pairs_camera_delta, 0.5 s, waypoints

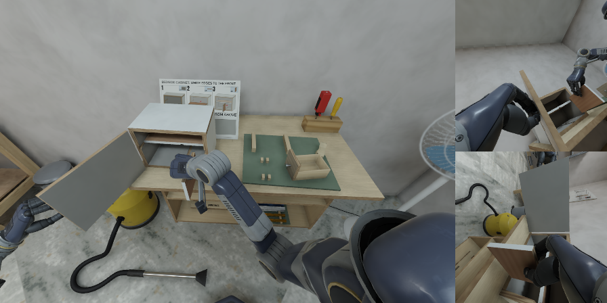R -141 76 621, 4 14 99, -100 -5 5, 7, tips 15 35 124, 24 56 126, 6 57 125, -10 43 56, -22 42 51. L -490 165 530, 67 -25 70, -20 84 50, 7, tips 20 -36 124, 21 -55 125, 4 -59 127, -12 -50 122, -28 -52 109. Base. Head -20 43. Camera 598, 0 -73 -68

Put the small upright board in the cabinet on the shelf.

R: position x=-68 y=-2 z=+15 rotation rx=+1.1 ry=+1.2 rz=+0.5 grip=-7 thumb thumb_x=+2 thumb_y=+18 thumb_z=-6 index index_x=-2 index_y=-10 index_z=-4 middle middle_x=+0 middle_y=-8 middle_z=-3 ring ring_x=+0 ring_y=+0 ring_z=+0 little little_x=+0 little_y=+0 little_z=+0 | L: position x=+1 y=+0 z=+2 rotation rx=+0.1 ry=-0.3 rz=+0.2 grip=-7 thumb thumb_x=-5 thumb_y=-9 thumb_z=-3 index index_x=+0 index_y=+7 index_z=-2 middle middle_x=+0 middle_y=+9 middle_z=-4 ring ring_x=+0 ring_y=+0 ring_z=+0 little little_x=+0 little_y=-1 little_z=+0 | base forward=+0 left=+0 turn_left=+0.0
